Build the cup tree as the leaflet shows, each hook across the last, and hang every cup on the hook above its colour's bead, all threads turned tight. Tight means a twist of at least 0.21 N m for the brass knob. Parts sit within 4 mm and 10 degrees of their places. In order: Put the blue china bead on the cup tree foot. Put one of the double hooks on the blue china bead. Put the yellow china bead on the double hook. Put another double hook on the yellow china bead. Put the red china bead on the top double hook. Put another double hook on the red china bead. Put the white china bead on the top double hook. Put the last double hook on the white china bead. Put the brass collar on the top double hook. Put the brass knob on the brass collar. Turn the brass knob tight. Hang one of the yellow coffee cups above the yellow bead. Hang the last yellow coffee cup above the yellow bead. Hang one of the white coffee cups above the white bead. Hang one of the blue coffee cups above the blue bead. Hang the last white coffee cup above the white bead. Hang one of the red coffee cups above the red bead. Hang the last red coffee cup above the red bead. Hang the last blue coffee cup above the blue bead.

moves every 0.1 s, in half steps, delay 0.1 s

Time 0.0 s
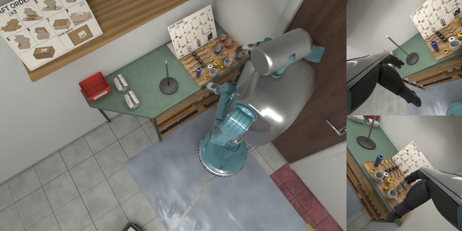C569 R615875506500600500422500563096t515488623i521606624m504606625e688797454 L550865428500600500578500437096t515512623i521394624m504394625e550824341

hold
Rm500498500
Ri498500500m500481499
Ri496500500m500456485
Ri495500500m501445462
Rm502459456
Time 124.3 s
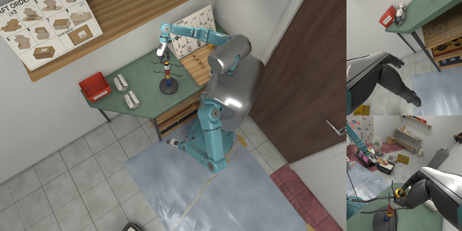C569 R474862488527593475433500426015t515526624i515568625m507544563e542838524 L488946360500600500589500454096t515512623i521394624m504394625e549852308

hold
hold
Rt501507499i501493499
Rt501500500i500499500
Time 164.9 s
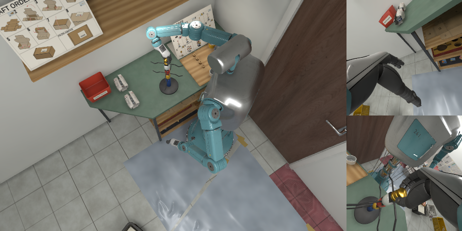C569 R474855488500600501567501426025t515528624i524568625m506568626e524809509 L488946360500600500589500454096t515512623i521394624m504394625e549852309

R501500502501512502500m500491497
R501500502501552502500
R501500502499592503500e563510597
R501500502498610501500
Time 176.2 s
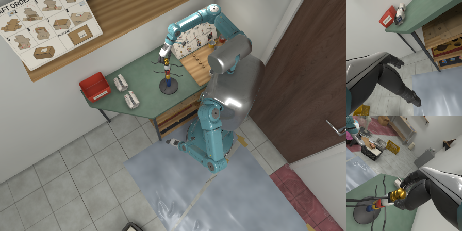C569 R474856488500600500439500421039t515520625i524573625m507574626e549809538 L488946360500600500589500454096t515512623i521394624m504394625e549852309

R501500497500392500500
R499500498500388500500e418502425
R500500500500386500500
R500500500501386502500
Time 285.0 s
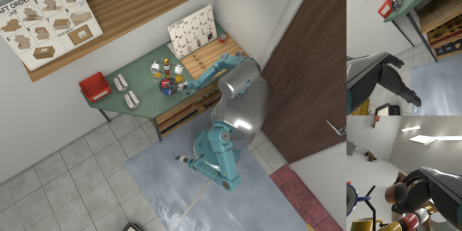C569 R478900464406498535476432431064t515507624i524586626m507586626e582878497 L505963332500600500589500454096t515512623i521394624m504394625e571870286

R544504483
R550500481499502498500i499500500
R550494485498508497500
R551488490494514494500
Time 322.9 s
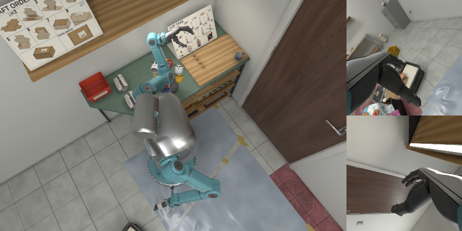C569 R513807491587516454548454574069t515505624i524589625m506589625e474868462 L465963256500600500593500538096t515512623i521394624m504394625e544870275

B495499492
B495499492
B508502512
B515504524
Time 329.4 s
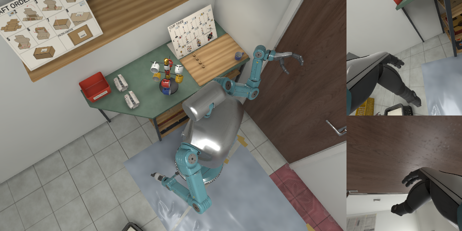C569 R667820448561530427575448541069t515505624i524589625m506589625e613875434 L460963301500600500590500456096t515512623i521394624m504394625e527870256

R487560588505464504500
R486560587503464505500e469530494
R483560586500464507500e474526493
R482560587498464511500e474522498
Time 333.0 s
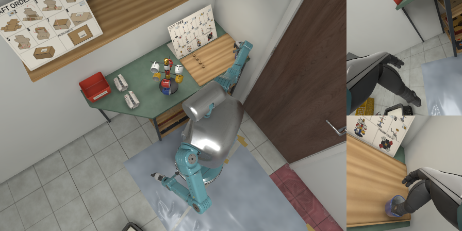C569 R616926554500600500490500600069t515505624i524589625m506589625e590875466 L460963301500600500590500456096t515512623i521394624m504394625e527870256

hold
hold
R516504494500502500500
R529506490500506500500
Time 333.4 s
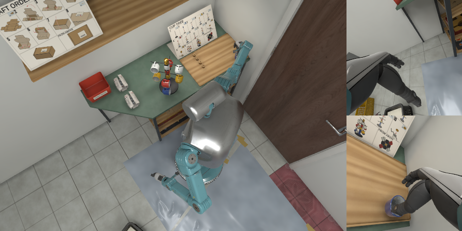C569 R617926553500600500491500600069t515505624i524589625m506589625e590875466 L460963301500600500590500456096t515512623i521394624m504394625e527870256

R535508488500506500500
R529514490500504500500
R517530493500502500500
R506542498
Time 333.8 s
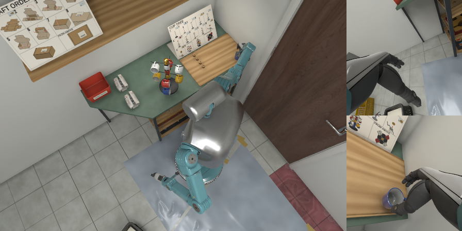C569 R623930551500600500494500600069t515505624i524589625m506589625e593874466 L460963301500600500590500456096t515512623i521394624m504394625e527870256

R500542500
R498534501
R498520501
R500508500
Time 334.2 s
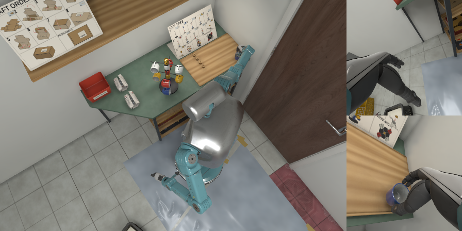C569 R622937551500600500494500600069t515505624i524589625m506589625e593873467 L460963301500600500590500456096t515512623i521394624m504394625e527870256

hold
Rt500504500i500497500m500497500
Rt500506500i500495500m500495500
Rt500506500i500495500m500495500
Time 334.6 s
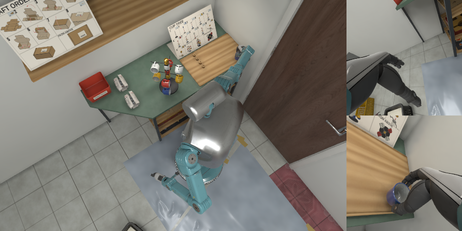C569 R623937551500600500494500600064t515508624i524587625m506587625e593873467 L460963301500600500590500456096t515512623i521394624m504394625e527870256

Rt500505500i500495500m500495500
Rt500505500i500495500m500495500
Ri500495500m500495500
Rt500499500i501500500m500495500
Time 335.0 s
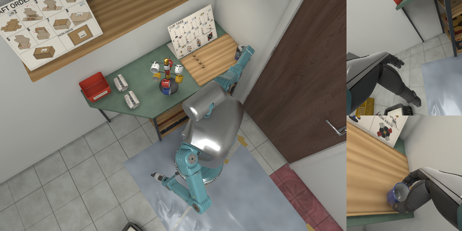C569 R623937551500600500494500600054t515512624i524581625m506580625e593873467 L460963301500600500590500456096t515512623i521394624m504394625e527870256

Rt500501500i500499500m500499500
Rt500507500i500497500m500498499
Rt501514499i499494500m500496499
Rt501517498i499492499m500493498
hold
Rt501516498i499491499m500491498
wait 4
R498498501
hold
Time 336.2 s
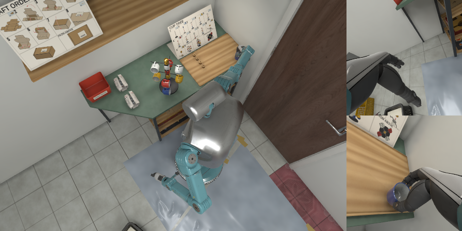C569 R623937551500600500494500600051t515513624i524581625m506579625e593873467 L460963301500600500590500456096t515512623i521394624m504394625e527870256

hold
hold
R500482500
R500464500
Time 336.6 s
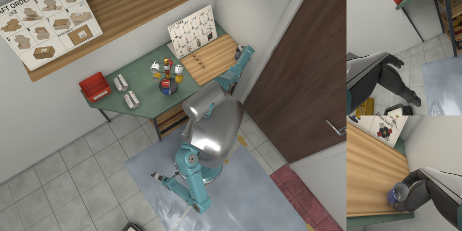C569 R622936552500600500494500600051t515513624i524581625m506579625e593873467 L460963301500600500590500456096t515512623i521394624m504394625e527870256

R500448500
R496438498
R482432495
R463430491500498500500e483524485
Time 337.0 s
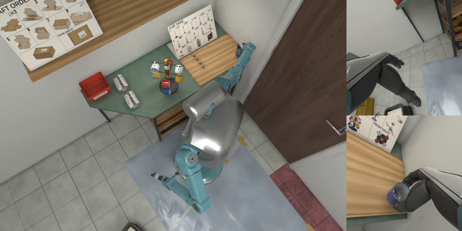C569 R621923551500600500494500600051t515513624i524580625m506579625e592876464 L460963301500600500590500456096t515512623i521394624m504394625e527870256

R441432487505486497500e474532479
R426432483508474494500
R415434478511466495500
R409436477513464494500
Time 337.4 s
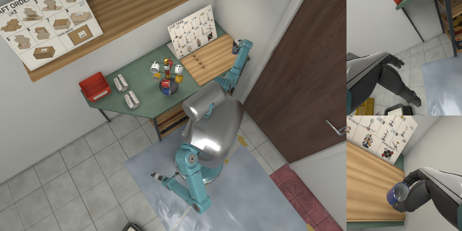C569 R607909548503600506479495598051t515513624i524580625m506579625e588882459 L460963301500600500590500456096t515512623i521394624m504394625e527870256

R408438478513464494500
R407440476511466495500
R407442476512466497500
R406444474512466497500
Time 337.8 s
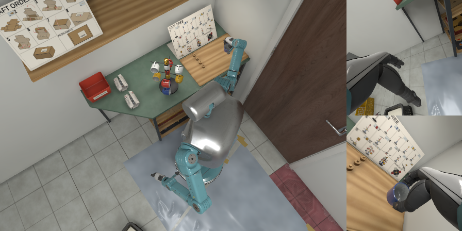C569 R588897543505599516456488589051t515513624i524580625m506579625e585886455 L460963301500600500590500456096t515512623i521394624m504394625e527870256

R406444474515466497500
R406446474515464497500
R406446474515464497500
R407444473515466497500t500517498m500492499
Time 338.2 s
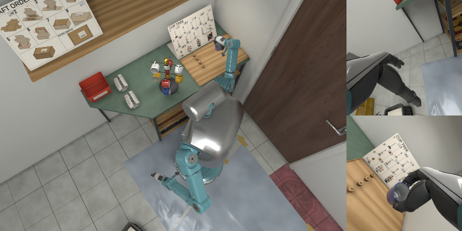C569 R568885538503596527435481574051t515513624i524580625m506579625e582888454 L460963301500600500590500456096t515512623i521394624m504394625e527870256

R407446473516466499500
R408446470516466499500e481498515
R408448470518466498500e480496516
R408448470518466498500e482494519
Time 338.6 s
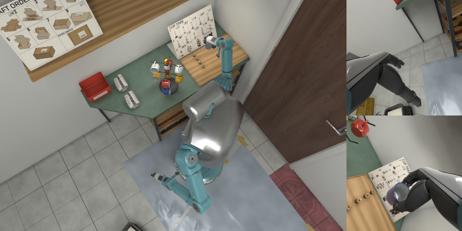C569 R548874532497592539419475553051t515514624i524580625m506579625e579887457 L460963301500600500590500456096t515512623i521394624m504394625e527870256

R408448468519464499500e483492521
R408448468519466499500
R410450467521468498500
R410450467522468500500
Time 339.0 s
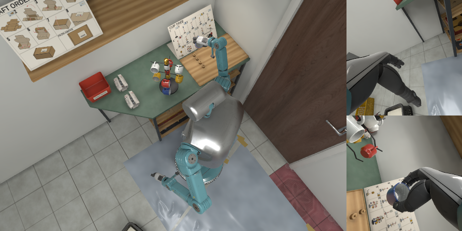C569 R529863525488586550409471528051t515514624i524580625m506579626e575885461 L460963301500600500590500456096t515512623i521394624m504394625e527870256

R410450467522468500500
R409452465522468500500
R409452462523470499500
R409452462523472499500e470480530
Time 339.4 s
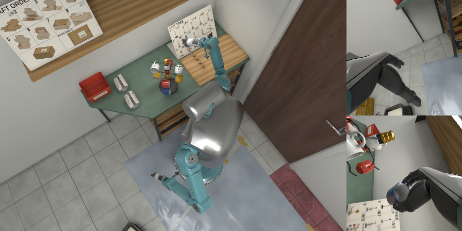C569 R509852518476577559405469502051t515514624i524580625m506579626e571881468 L460963301500600500590500456096t515512623i521394624m504394625e527870256

R409452462526474499500e465478531
R411452461526474499500e465474533
R410454459525474498500
R410454459525476498500
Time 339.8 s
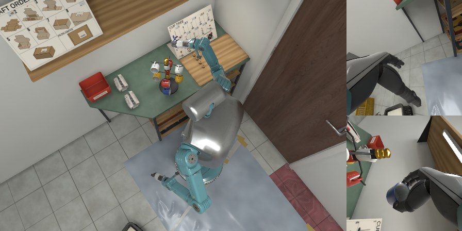C569 R490842510466566567406473479051t515514624i524580625m507579626e564875475 L460963301500600500590500456096t515512623i521394624m504394625e527870256

R412454458527478497500
R411454457527480497500e445460530
R411454457527480497500e435460525
R409456455527480497500e426460519
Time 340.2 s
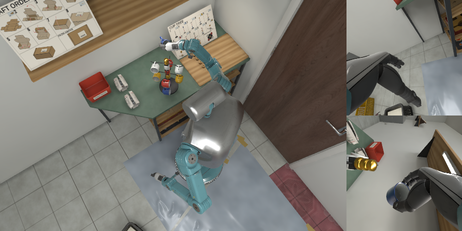C569 R471832501458554573410481461051t515514624i524580625m507579626e553866482 L460963301500600500590500456096t515512623i521394624m504394625e527870256

R411456454527482494500e421458512
R411454454527484494500e417456505
R411454454526484492500e414454498
R410456452528484491500
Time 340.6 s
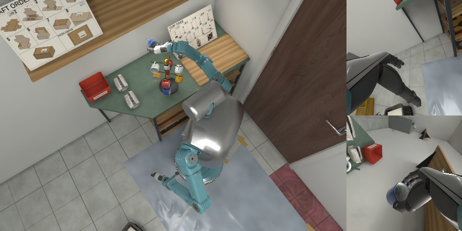C569 R452822492451542577415495448051t515514624i524580625m507579626e535857483 L460963301500600500590500456096t515512623i521394624m504394625e527870256

R411456454528484491500
R415456456527486489500
R424460462524488489500
R436466469520490491500
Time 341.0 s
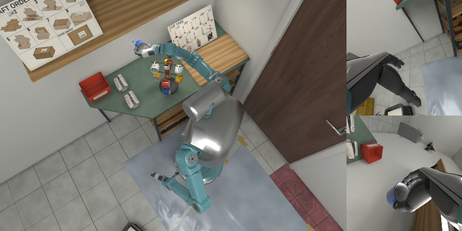C569 R434813483447531579420513441051t515514624i524581625m507579626e519846480 L460963301500600500590500456096t515512623i521394624m504394625e527870256

R454476478514490493500
R469482487511494495500
R486490493
R496496498502498499500
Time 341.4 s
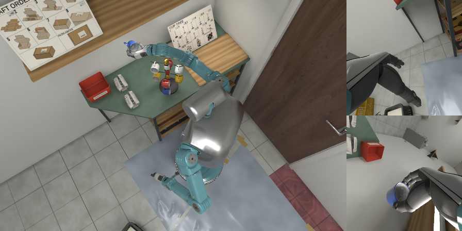C569 R427809480445527579423521439051t515514624i524581625m507579626e513840477 L460963301500600500590500456096t515512623i521394624m504394625e527870256

R500500500
hold
hold
hold
B501501501
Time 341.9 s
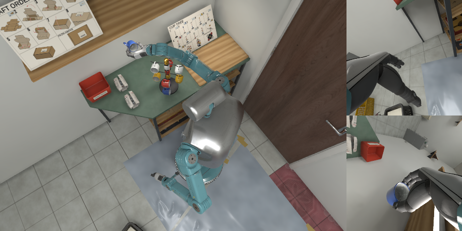C569 R427809480444527578424521439051t515514624i524581625m507579626e513840477 L460963301500600500590500456096t515512623i521394624m504394625e527870256

B502506509
B504517523
B506529539
B507539553
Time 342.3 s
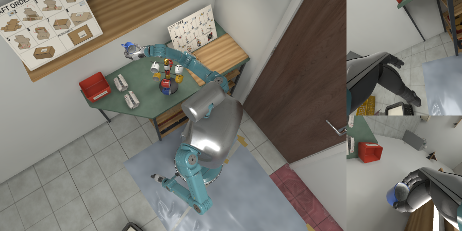C569 R419809472441527576427521435051t515514624i524581625m507579626e501840470 L460963294500600499592500460096t515512623i521394624m504394625e529870250

B508545562
R501498497 B509548567
B509549567
B508546563
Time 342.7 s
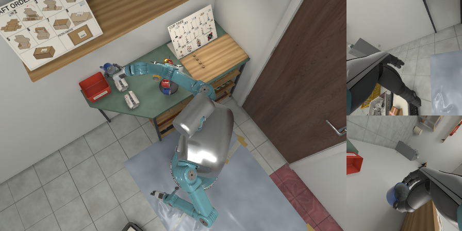C569 R388809428427527563440521422051t515514624i524581625m507579626e469840442 L462963263500600500598500478096t515512623i521394624m504394625e539870232

B507539555
B506530543
B504519527
B502507512
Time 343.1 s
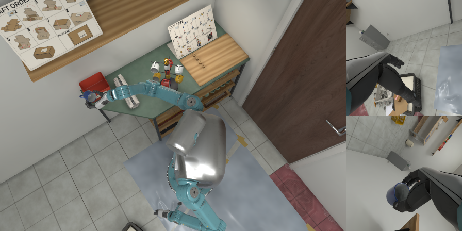C569 R370809390419527552453521414051t515514624i524581625m507579626e450840420 L469963238500600500600500493096t515512623i521394624m504394625e548870221

B506498507
B516491515
B528486527
B539482538
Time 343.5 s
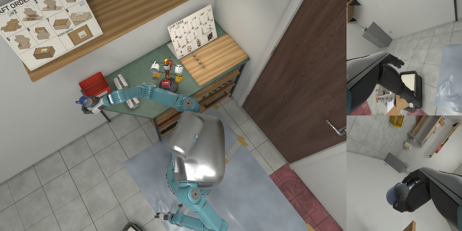C569 R364808386416527548456521412051t515514624i524581625m507579626e439840420 L469963238500600500600500497096t515512623i521394624m504394625e547870226

B548479546
B554477552
B557475556
B558475557
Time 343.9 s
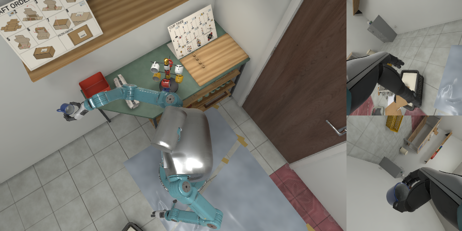C569 R335809373410527535470521407051t515514624i524581625m507579626e403840417 L460963241500600500599500512096t515512623i521394624m504394625e539870242

B556476554
B550478549
B543481543
B534485534
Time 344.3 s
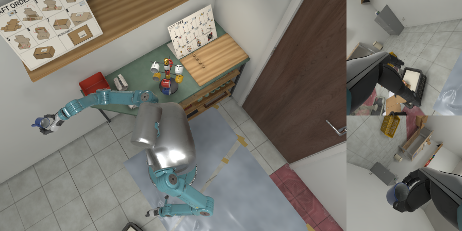C569 R306809353406527521485521403051t515514624i524581625m507579626e368840408 L450963243500600500596500527096t515512623i521394624m504394625e530870256

B523489524
B512494512
hold
hold
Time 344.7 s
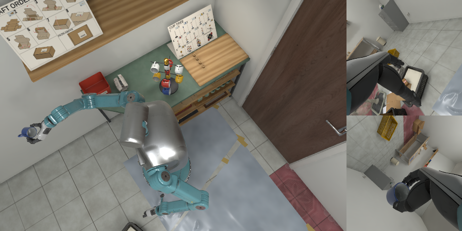C569 R296809344405527515491521403051t515514624i524581625m507579626e358840405 L447963244500600500594500533096t515512623i521394624m504394625e526870260

hold
hold
hold
hold
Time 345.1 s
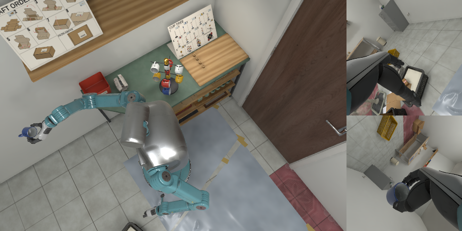C569 R296809345405527515491521403051t515514624i524581625m507579626e359840405 L447963244500600500594500533096t515512623i521394624m504394625e526870259

hold
R499496513
R496496527
R496510551
